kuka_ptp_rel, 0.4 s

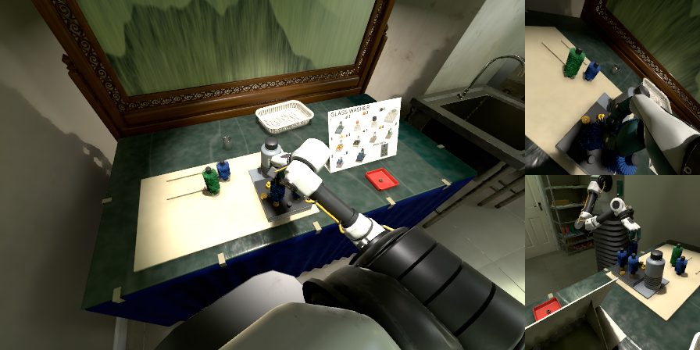R joints -5 38 132 25 -84 27, 400 -323 215, 0 0 -100, 100 -5 0, 14, tips 15 32 123, 23 61 125, 6 60 125, -10 43 56, -22 41 51. Torso joints 396. Base. Head -32 49. Camera 63 -46 745, 55 -34 -76, -52 -85 0

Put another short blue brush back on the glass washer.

PTP_REL {A1 0.37, A2 -0.66, A3 -0.77, A4 -0.27, A5 0.17, A6 -0.75}
GRIP(0.0)
